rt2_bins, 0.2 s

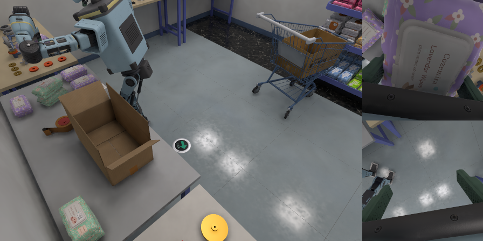R 398 -340 393, 20 1 -98, 59 -80 11, 110. L 444 285 383, 17 0 -99, 99 0 17, 98. Base. Camera -792 1445 1098, 14 -67 -73, -98 -19 -1

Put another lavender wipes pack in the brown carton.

0 128 128 128 128 128 128 0 128 128 128 128 128 128 38 117 125 141
